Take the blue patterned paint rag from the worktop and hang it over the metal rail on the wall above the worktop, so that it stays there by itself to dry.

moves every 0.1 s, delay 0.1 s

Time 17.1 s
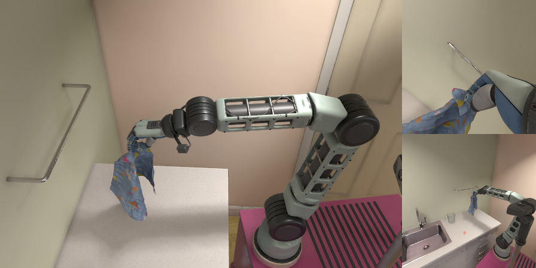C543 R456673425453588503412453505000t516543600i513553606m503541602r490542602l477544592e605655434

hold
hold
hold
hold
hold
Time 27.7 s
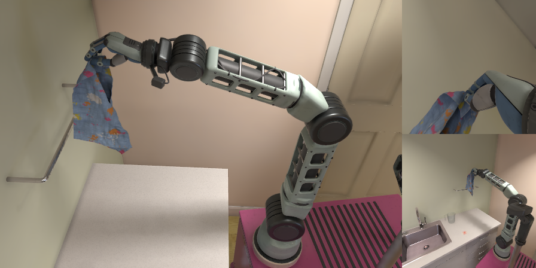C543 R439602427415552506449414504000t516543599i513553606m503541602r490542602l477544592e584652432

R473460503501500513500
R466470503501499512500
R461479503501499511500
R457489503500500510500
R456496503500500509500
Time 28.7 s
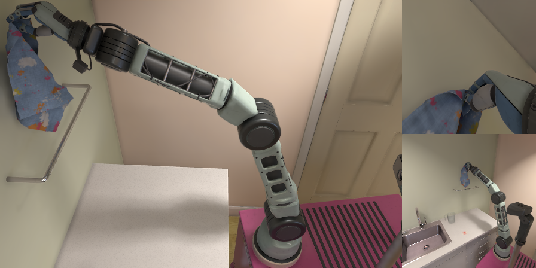C543 R402585430403522506478403502000t516543599i513553606m503541602r490542602l477544592e540658432

R494533500500500492500
R498535501500500492500
R499537500499500492500
R501536499499500493500
R502537499500500494500
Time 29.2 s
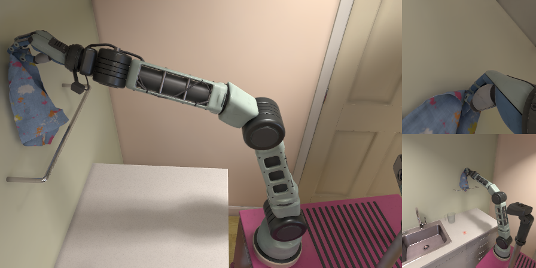C543 R396605430407536506464407502000t516543599i513553606m503541602r490542602l477544592e544656432

R502537499500500494500
R502537500499501494500e511498486
R501538501499501494500e508499483
R502538499500500494500e508499483
R505536501500500494500e509499488
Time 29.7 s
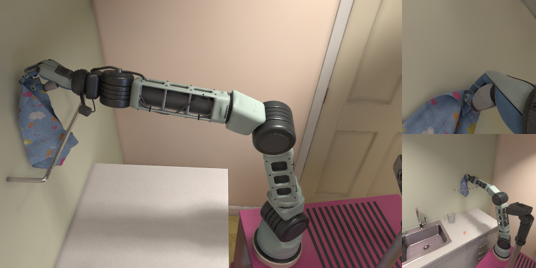C543 R395626430411546506454411503000t516543599i513553606m503541602r490542602l477544592e550655425

R510533500499500494500
R521520499499501493500
R532506498500500494500
R541496499500500494500
R540498495500500494500
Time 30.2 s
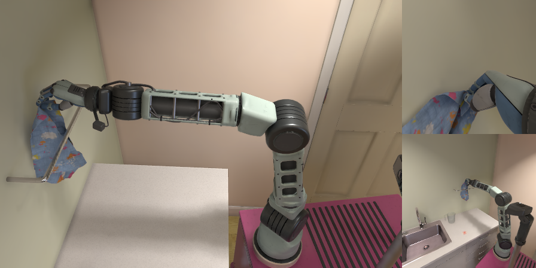C543 R403639430417556505445417504000t516543599i513553606m503541602r490542602l477544592e560653427

R538503495500500494500e534497527
R537511496500500494500
R534518497500500494500
R529523497500500495500
R525527498500500495500
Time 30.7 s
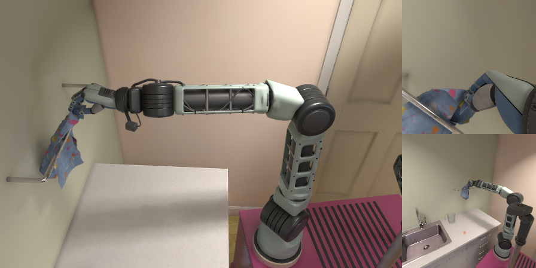C543 R423644428424564505436423504000t516543599i513553606m503541602r490542602l477544592e578652442

R520529498500500494500
R513531498499500494500
R507533499499500494500
R501532500500500494500
R498530500500500494500
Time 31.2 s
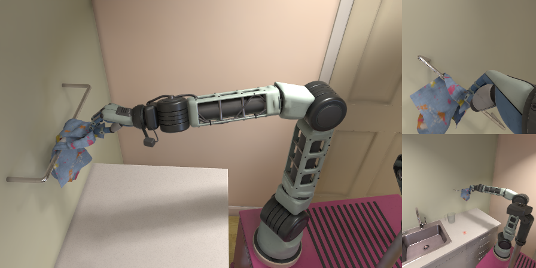C543 R431661428431572505428430505000t516543599i513553606m503541602r490542602l477544592e586652446

R498523500500500496500
R499515500500500497500
R500506500
hold
hold
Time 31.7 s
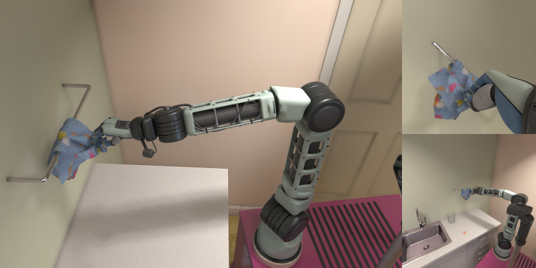C543 R430672428436576505424436505000t516543599i513553606m503541602r490542602l477544592e584652445

hold
hold
hold
hold
hold
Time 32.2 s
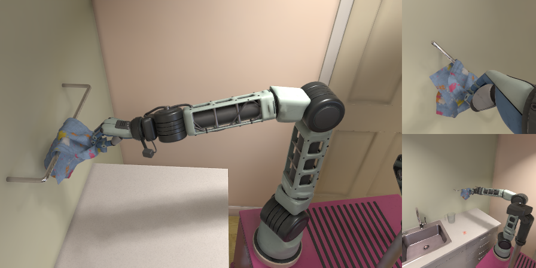C543 R430672428436576505424436505000t516543599i513553606m503541602r490542602l477544592e584652445

hold
hold
hold
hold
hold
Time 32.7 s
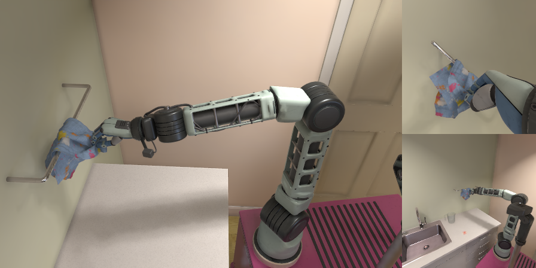C543 R430672428436576505424436505000t516543599i513553606m503541602r490542602l477544592e584652445

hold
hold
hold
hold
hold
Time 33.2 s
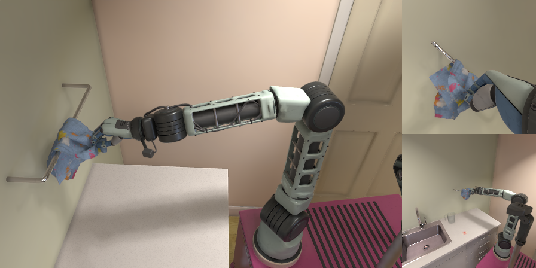C543 R430672428436576505424436505000t516543599i513553606m503541602r490542602l477544592e584652445

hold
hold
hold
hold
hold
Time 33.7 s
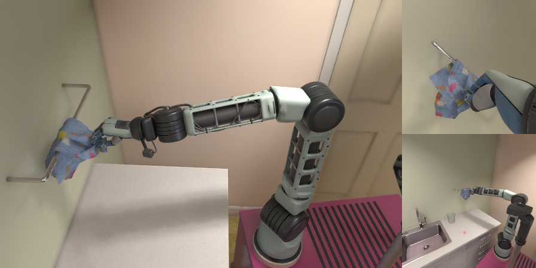C543 R430672428436576505424436505000t516543599i513553606m503541602r490542602l477544592e584652445

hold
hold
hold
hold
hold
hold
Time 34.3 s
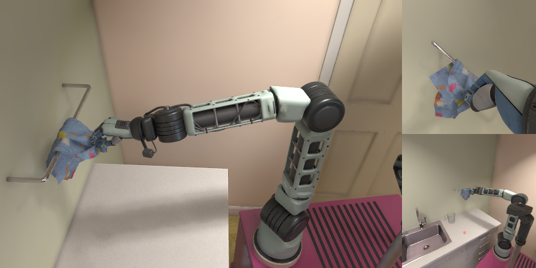C543 R430672428436576505424436505000t516543599i513553606m503541602r490542602l477544592e584652445

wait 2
R500504500
R498511500499500499500
R495519500499500497500
R492526499500500497500
R492529500500500497500
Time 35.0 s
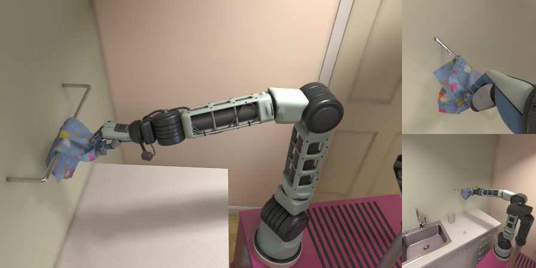C543 R429677428437578504422437505000t516543599i513553606m503541602r490542602l477544592e582652443

R492529501500500497500
R494522500500500497500
R497514500
R499506500
hold
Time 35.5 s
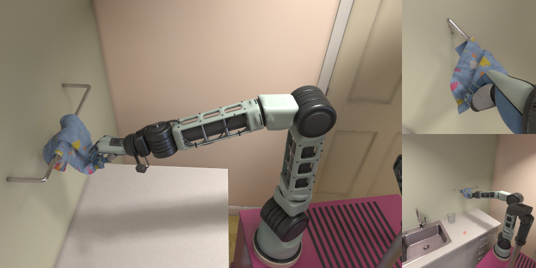C543 R425690428441581504419441505000t516543599i513553606m503541602r490542602l477544592e577652439

R501499499
hold
hold
hold
hold
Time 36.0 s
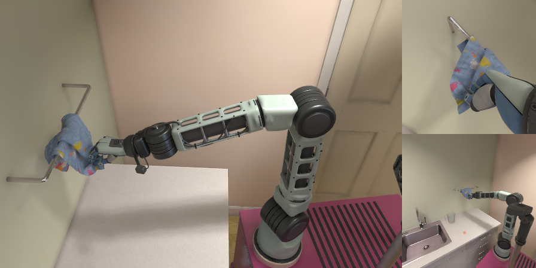C543 R425691428441581504419441505000t516543599i513553606m503541602r490542602l477544592e576652439

hold
R501498499
hold
hold
hold
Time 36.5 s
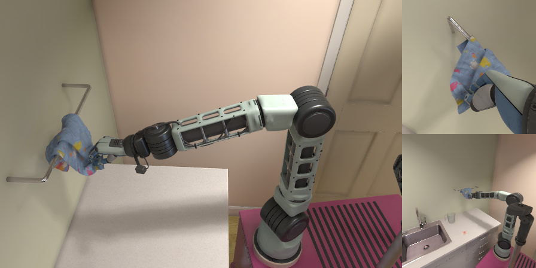C543 R425690428441581504419441505000t516543599i513553606m503541602r490542602l477544592e576652439

hold
hold
Rt501514492i504480493m501500500r500502500l500501500
Rt499498500i504490497m500508502r499510501l500507501
Rt496479504i503506499m500518503r499520501l499516500
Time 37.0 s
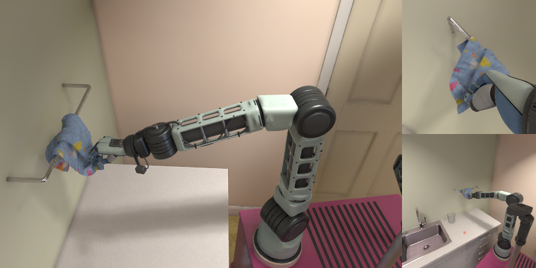C543 R425690428441581504419441505000t518543600i517553606m503541602r490543602l477545592e576652439

Rt494473504i499511499r500515500l500516500
Rt495472504i500514500m500513502r501508499
Rt498486501i500508500m500508500r501506499l501508499
Ri500502500m500505500
Rt500501500
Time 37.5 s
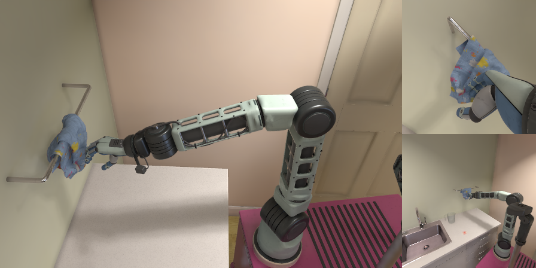C543 R425691428441581504419441505036t512514604i518564605m503561605r490561602l477563592e576652439

hold
hold
R504499500t500492500i500508500m500509500r500509500l500509500
R509499499t500483500i500517500m500517500r500514500l500513499
R519497498t501480500i500520500m500519500r500518500l500516497
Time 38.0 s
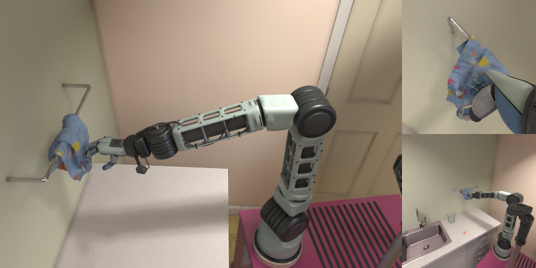C543 R425691428441581504419441505043t512512604i518567605m503567605r490568603l477570592e577652439

R530496498t500485500m500515500r500515500
R539496497l500507497e535504525
R546496496
R546496497
R543496498
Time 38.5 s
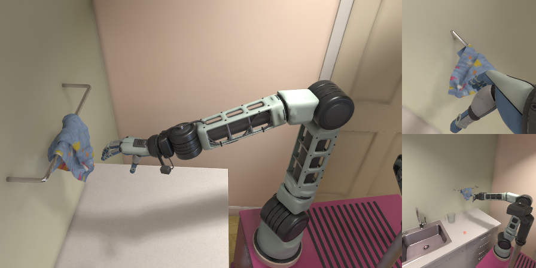C543 R444689427441581504420441505079t512494604i518585605m503585605r490586603l476584588e592653449

R533497497
R523497497
R513498499
hold
hold
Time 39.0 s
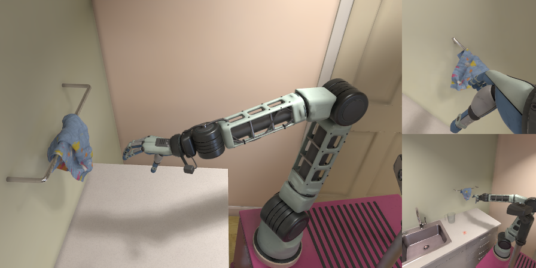C543 R457688426441581504419441505079t512494604i518585605m503585605r490586603l476585587e605657457

hold
hold
hold
hold
hold
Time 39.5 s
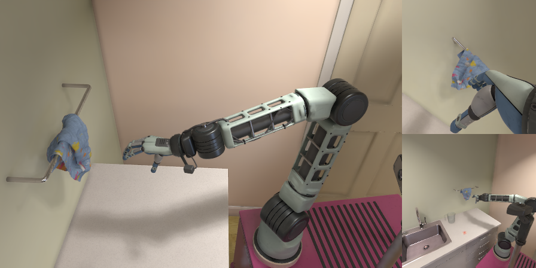C543 R457688426441581504419441505079t512494604i518585605m503585605r490586603l476585587e605657458

hold
hold
hold
hold
hold
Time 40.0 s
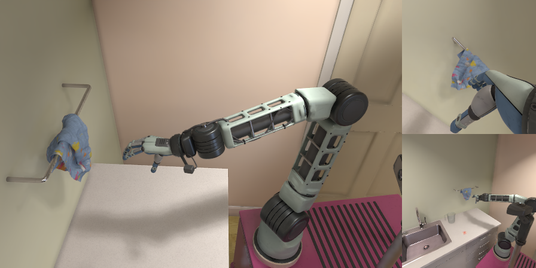C543 R457688426441581504419441505079t512494604i518585605m503585605r490586603l476585587e605657458

hold
hold
hold
hold
hold
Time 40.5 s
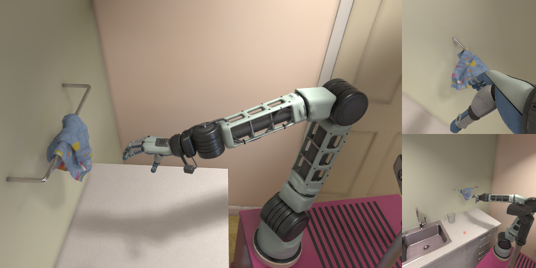C543 R457688426441581504419441505079t512494604i518585605m503585605r490586603l476585587e605657458

hold
hold
hold
hold
hold
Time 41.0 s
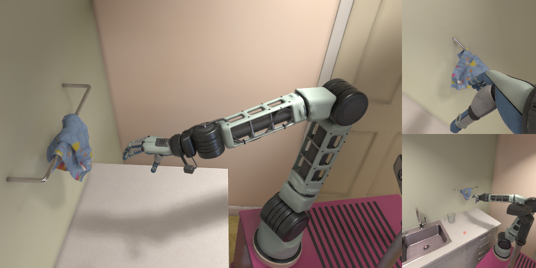C543 R457688426441581504419441505079t512494604i518585605m503585605r490586603l476585587e605657458

done
